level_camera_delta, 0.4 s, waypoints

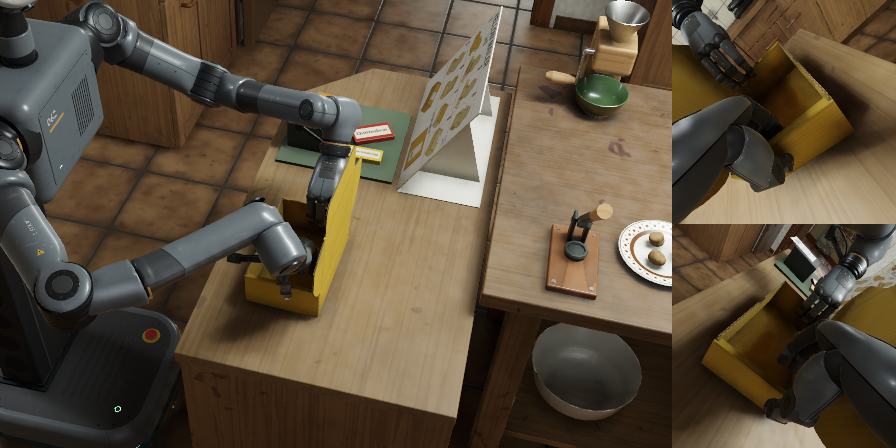R -33 1293 1105, 5 100 -1, 22 0 98, 46, tips 17 15 123, 26 78 124, 6 78 124, -15 78 121. L 22 1332 1322, 5 100 -4, 26 3 97, 3, tips 18 -41 119, 25 -61 123, 6 -61 123, -14 -62 121. Base. Camera 2179, 3 72 70, 100 -4 0

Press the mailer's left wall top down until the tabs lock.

R472468557497510496500t500500500i500500500m500499500r500500500 L503514503502499501497t504476488i499513495m500508497r501506498 B500500500
